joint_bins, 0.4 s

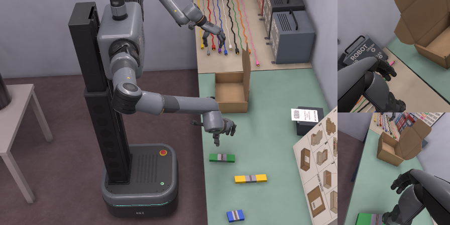R joints 35 102 -57 115 128 -36 -60, 462 -360 908, 3 0 -100, 50 87 1, 58, tips 17 9 123, 27 84 125, 6 84 125, -16 84 121. L joints 1 100 -33 137 31 -36 68, 470 288 936, 4 -1 -100, -98 17 -4, 61, tips 17 -8 123, 27 -85 125, 6 -86 125, -16 -86 121. Torso joints 683. Base. Camera 350 -1508 2181, -6 72 -69, 100 2 -7

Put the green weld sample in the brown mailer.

128 106 136 88 144 72 62 154 128 128 128 128 128 128 128 128 128 128 128 128 128 128 128 128 128 128 128 160 128 128 128 128 128 128 128 128 128 128 128 128 128 128 128 128
